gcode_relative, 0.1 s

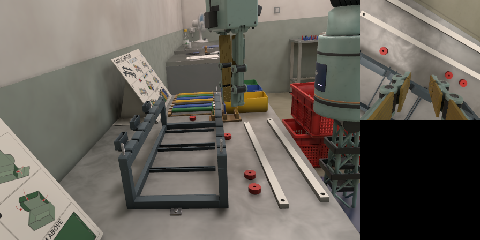R 554 580 185, 0 2 -100, -38 92 1, 40. Base. Camera 599 1302 372, 13 -94 -32, -99 -10 -9

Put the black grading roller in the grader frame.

G91 G1 X6.7 Y-24.0 Z0.9 A-0.1 B0.1 C-1.0 S37.3
